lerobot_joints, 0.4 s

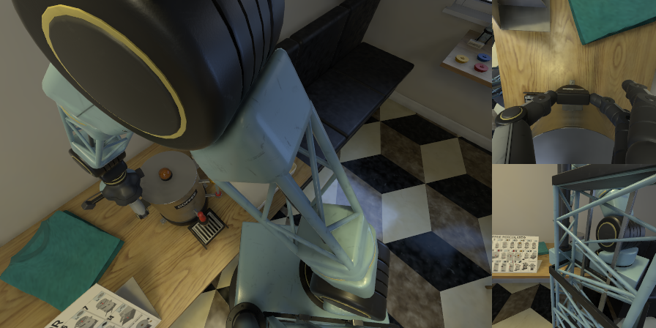R joints -72 29 -1 113 13 35 11, 223 596 235, -9 10 -99, 65 76 2, 56, tips 0 -42 175, 30 94 176, 0 37 178, -30 102 174. Torso joints 570. Base. Camera 7 210 925, 50 4 -86, 8 -100 0
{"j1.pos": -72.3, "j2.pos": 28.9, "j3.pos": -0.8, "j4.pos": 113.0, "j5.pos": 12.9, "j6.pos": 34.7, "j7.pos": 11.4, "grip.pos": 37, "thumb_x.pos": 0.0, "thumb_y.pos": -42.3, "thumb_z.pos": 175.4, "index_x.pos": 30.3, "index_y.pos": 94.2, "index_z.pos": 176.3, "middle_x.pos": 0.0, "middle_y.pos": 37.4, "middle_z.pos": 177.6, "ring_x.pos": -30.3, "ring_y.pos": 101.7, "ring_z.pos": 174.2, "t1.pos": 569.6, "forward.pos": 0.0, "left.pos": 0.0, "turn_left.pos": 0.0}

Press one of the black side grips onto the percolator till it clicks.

{"j1.pos": -72.2, "j2.pos": 28.9, "j3.pos": -0.8, "j4.pos": 112.8, "j5.pos": 13.0, "j6.pos": 35.3, "j7.pos": 11.3, "grip.pos": 41, "thumb_x.pos": 0.0, "thumb_y.pos": -47.0, "thumb_z.pos": 175.2, "index_x.pos": 30.3, "index_y.pos": 101.2, "index_z.pos": 173.3, "middle_x.pos": 0.0, "middle_y.pos": 43.2, "middle_z.pos": 177.7, "ring_x.pos": -30.3, "ring_y.pos": 104.6, "ring_z.pos": 172.0, "t1.pos": 569.8, "forward.pos": 0.2, "left.pos": 0.0, "turn_left.pos": 0.0}
